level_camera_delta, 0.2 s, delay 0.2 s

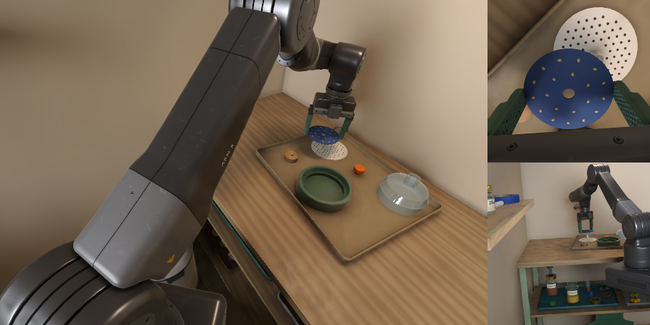R 279 435 636, -1 100 0, 99 1 -16, 98. Base. Camera 520, 4 67 74, 100 -5 0

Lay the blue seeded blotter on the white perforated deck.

R544520519500501499499 B500500500
